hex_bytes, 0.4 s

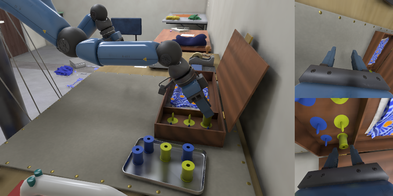R 191 343 548, 59 81 -5, 9 0 100, 38. L -130 298 930, 38 92 -8, 90 -39 -20, 50. Base. Camera 411, 0 48 88, 100 1 0

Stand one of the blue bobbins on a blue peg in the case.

9825BD5BA8D681194C8F5800800800800800800785800800800
